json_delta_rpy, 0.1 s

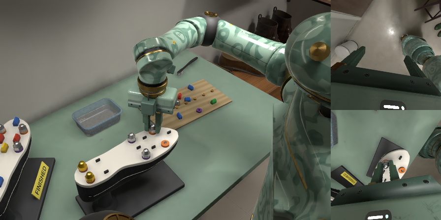R 439 -139 185, 0 1 -100, -100 2 0, 18. L 202 580 300, 0 0 -100, 0 -100 0, 110. Base. Camera 273 465 787, 16 -74 -66, -97 -23 2

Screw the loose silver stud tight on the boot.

{"right": {"position": {"x": -0.1, "y": 0.4, "z": 0.0}, "rotation": {"roll": -0.2, "pitch": 0.2, "yaw": -11.7}, "grip": 0.00}}
